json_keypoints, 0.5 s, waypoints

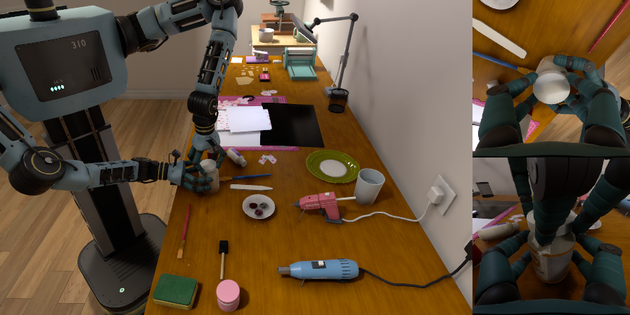R 348 240 59, 63 75 -21, 77 -64 0, 57, tips 19 -36 130, 19 37 131, -19 37 131, -19 -36 131. L 350 243 108, 0 0 -100, -26 -97 0, 39, tips 19 28 130, 19 -27 130, -19 -26 130, -19 27 130. Camera 949 -197 711, -57 54 -61, 69 72 -1
{"right": {"points": [272.7, 150.0, 84.3, 318.5, 264.7, 59.2, 377.4, 215.4, 59.3], "thumb": [18.6, -36.1, 130.4], "index": [18.6, 36.9, 130.9], "middle": [-18.6, 37.0, 131.0], "ring": [-18.6, -36.0, 130.7]}, "left": {"points": [349.9, 243.2, 228.4, 342.3, 214.5, 108.5, 357.2, 271.2, 108.3], "thumb": [18.7, 27.9, 130.3], "index": [18.6, -26.9, 130.3], "middle": [-18.6, -26.3, 130.3], "ring": [-18.6, 26.8, 130.1]}}

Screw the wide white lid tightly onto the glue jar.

{"right": {"points": [272.4, 149.7, 84.2, 323.8, 259.7, 59.3, 371.5, 220.0, 59.3], "thumb": [18.6, -13.1, 125.4], "index": [18.6, 0.1, 119.0], "middle": [-18.6, -0.7, 119.2], "ring": [-18.6, 0.1, 119.0]}, "left": {"points": [350.0, 243.8, 227.4, 328.4, 240.4, 107.4, 371.9, 246.6, 107.5], "thumb": [18.3, 14.6, 127.4], "index": [20.6, -5.2, 123.5], "middle": [-16.6, -6.5, 124.4], "ring": [-16.6, 6.3, 124.2]}}
